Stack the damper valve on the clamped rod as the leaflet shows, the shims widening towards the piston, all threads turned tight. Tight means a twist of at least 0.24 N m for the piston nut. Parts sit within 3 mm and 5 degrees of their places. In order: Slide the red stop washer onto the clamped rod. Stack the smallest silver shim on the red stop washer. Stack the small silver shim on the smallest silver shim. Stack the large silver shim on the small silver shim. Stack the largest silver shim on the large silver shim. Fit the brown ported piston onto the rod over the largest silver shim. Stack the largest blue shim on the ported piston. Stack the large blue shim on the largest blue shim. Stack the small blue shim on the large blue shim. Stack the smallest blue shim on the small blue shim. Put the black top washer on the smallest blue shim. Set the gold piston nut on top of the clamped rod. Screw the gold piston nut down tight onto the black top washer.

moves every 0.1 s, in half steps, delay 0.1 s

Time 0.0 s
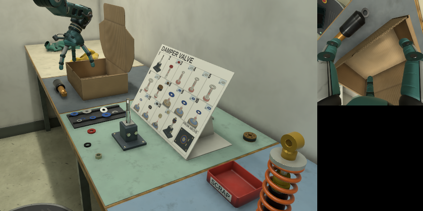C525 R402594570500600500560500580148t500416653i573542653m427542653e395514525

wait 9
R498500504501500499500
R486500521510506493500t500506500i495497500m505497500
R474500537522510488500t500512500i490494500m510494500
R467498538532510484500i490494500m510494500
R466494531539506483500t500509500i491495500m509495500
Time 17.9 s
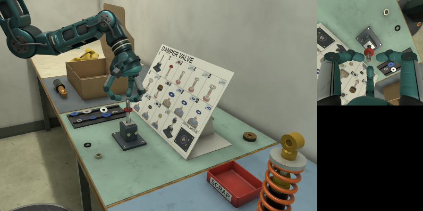C525 R478585447500600500423500564030t500477636i520512635m480512636e400545459

R419512542501514501500t500507497i491495495m510494495
R410546547500516503500t500495504i506503505m495503505
R412558546500518503500t500497503
R416562545500520500500m493504504
R417564543500518500500
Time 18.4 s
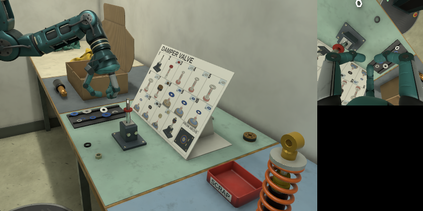C525 R457591458500600500433500574025t500478636i518510636m483510636e385548460

R417564543501518501500
R419562545501516501500
R420560543500516500500
R425558539500514500500
R442554531501510501500
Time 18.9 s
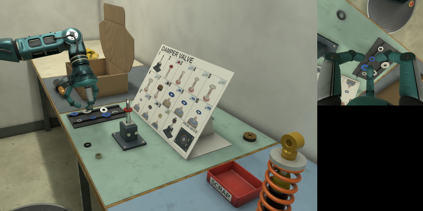C525 R436607469500600499445501583029t500477637i520511637m480511636e368548455

R459548521501506501500
R478538512
R491530505503502500500
R499516501
R501506501
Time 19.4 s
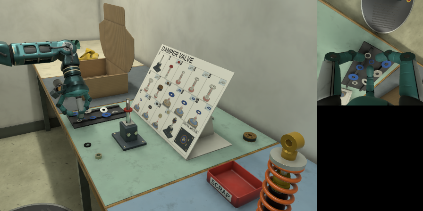C525 R429617473500600500448500586029t500477637i520511637m480511636e366548452

hold
R500500500
R500502500
R501512499
R504522499
R503522500
R501514501
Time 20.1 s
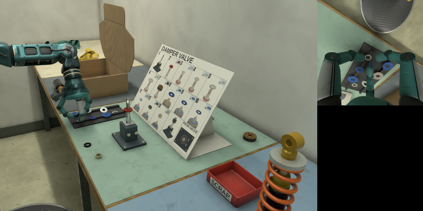C525 R429620473500600500448500586029t500477637i520511637m480511636e366548453

R500508500
R500502500497500500500
R500500500
R500500500500500500500t500504500i497499500m502499500
Rt500506500i496497500m504498500
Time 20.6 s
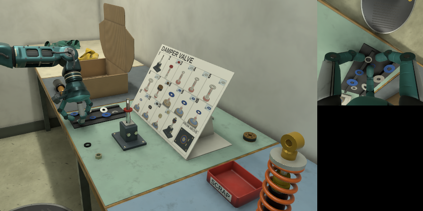C525 R429622473500600499448501586029t500477637i520511637m480511636e367548453

Rt500506500
Rt500505500i495497500m504498500
Rt500504500i495497500m504498500
Rt500504500m504498500
Rt500504500i495497500m504498500
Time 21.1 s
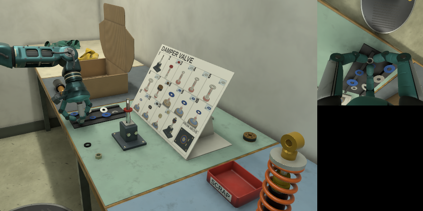C525 R429622473500600500449500586016t500485637i514508637m485509636e367548453

Rt500499500i495497500m502499500
Rt500501498i498499498m502499498
Rt500503496i496497495m504497496
Rt500504497i497498496
hold
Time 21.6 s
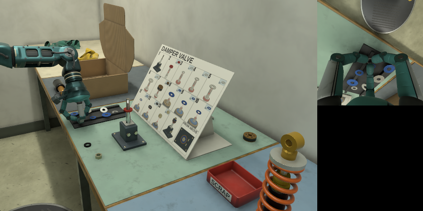C525 R429622473500600500449500586012t500486637i511506636m487508636e367548453

Rm503498498
hold
Rm503498498
R500498500
R500492500
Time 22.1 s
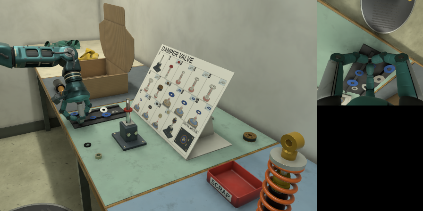C525 R429622473500600500449500586011t500486636i511506636m487507636e367548453

R500484500
R504474499
R509466495500498500500
R526454487500494500500
R543444476500490500500
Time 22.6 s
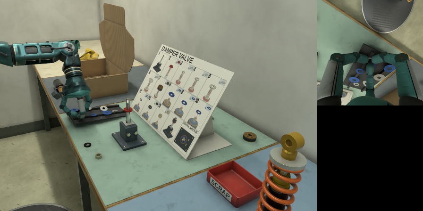C525 R431616472500600500448500585011t500486636i511507636m487507636e366548453

R564438466500486500500
R574436459500484500500
R580434460499482499500
R580434460499480499500
R578434458499480501500
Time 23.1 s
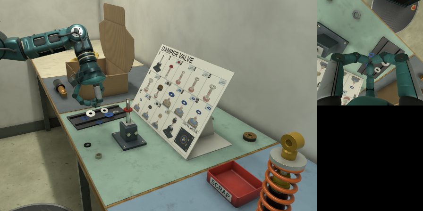C525 R448600463500600500437500577010t500487636i511506636m487507636e372549458

R577434457499480501500
R578434458499480499500
R578438458499482499500
R574452459500486500500
R568470462500488500500
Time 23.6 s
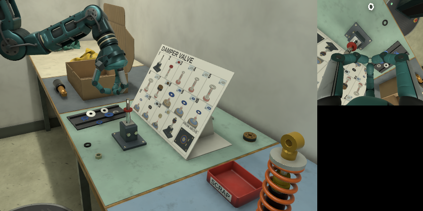C525 R468583452500600500425500566010t500487636i511506636m487507636e391547460

R555494471499492499500t500502499i497497498m503497498
R536512480499494499500
R519520491
R506520497
hold
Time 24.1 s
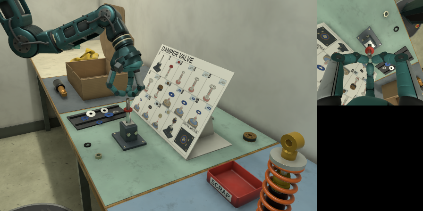C525 R479584446500600500421500561010t500487636i511506636m487507636e402545458

Ri497497497m503497498
Ri497497497m503497498
Ri497497497m503497497
R500502500i497497497m503497497
R501502499496500504500i497497497m503497497
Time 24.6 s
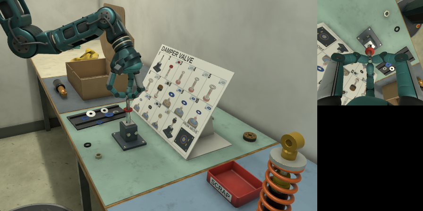C525 R479585446500600499421500561010t500487636i511506636m487507636e401545458

R503502497491500508500i497497497m503497497
R504502499493500507500i497497497m503497497
R500504500i497497497m503497497
R500510500i497497498m503497498
R500516500i497497498m503497498
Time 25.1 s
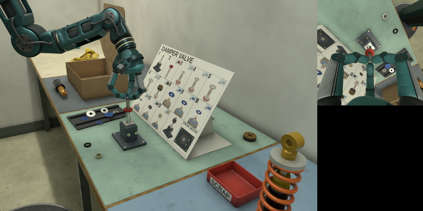C525 R479586446496600495421500561010t500487636i511506636m487507636e403544459

R499524499i497497498m503497498
R499530499i497497497m503497498
R500536500i497497497m503497497
R500534500i497497497m503497497
R500524500i497497497m503497497
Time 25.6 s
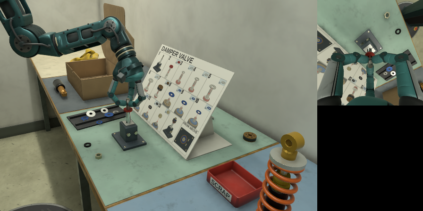C525 R479593446496600495421500561010t500487636i511506636m487507636e402544459

R500512500t500501499i498498498m502498498
Rt500501500i499499500m501499500
Rt500499500i501500500m499500500
Rt500498500i501501500m499501500
Rt500497500i502501500m498501500
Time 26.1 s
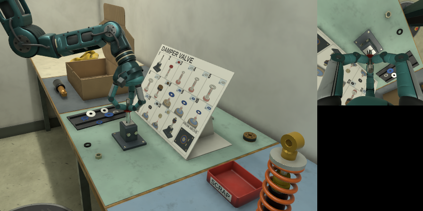C525 R479595446496600495421500561011t500487636i512507636m487508636e402545459

Rt500497500i503502500m497502500
Rt500494500i506503500m495503500
Rt500494500
Ri504502500
Rm499501501
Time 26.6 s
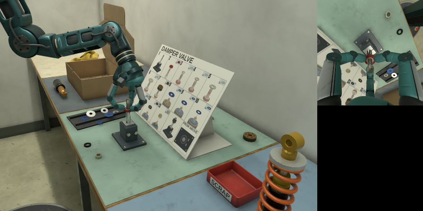C525 R479595446496600495421500561024t500480636i517510636m482510636e402545459

hold
hold
R500478500t500495500i505503500m496503500
R499456501t500489501i510506500m491505500
R495436513505496493500t500486506i514508508m486508507
R490436528508492488500t500484514i513507513m484509515
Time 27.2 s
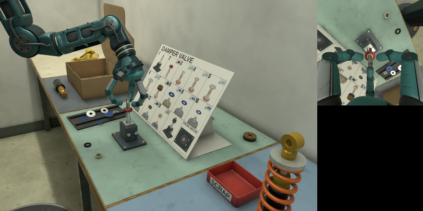C525 R479589446497600496421500561039t500471637i524514636m476514637e402545459

R479470554512490484500t500487514i513508515m489506513
R473514577514488482500m492504509
R469540591515486478500
R471544592517486477500
R471546592517486477500
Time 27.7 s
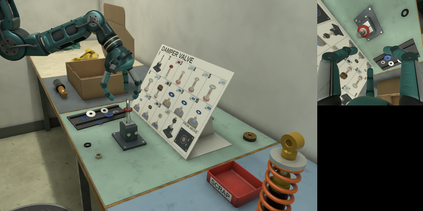C525 R474588464514599507415508553073t500456652i539523652m461523652e390548460

R471546589517486477500t500498500
R471546589517486477500
R472544588517486477500
R472540585515488481500
R474538578512490484500
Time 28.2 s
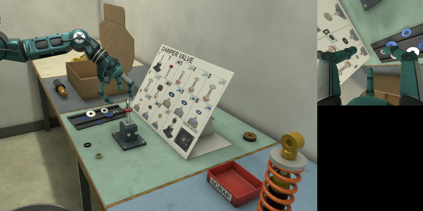C525 R467599488532592523412519544074t500455652i539523652m461523652e373549458

R480540561510492488500
R487540542507494490500
R493534522
R498526507
R501514501
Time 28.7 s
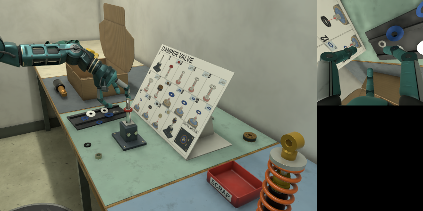C525 R463609500538587530412524540074t500454652i539523652m461523652e371549456

hold
R500500500
hold
R500502500
R500512497
R500522494
R500522494
